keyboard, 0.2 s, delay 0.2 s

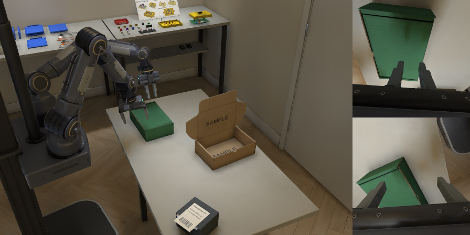R -216 948 1440, 13 98 14, -99 15 -8, 101. L -146 928 1633, 16 94 -30, 89 -1 45, 29. Base. Camera 1085, -1 55 84, 100 2 0

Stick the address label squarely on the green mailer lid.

R> d12 s43 i5 e10 l1 x61 L> a1 r1 s1
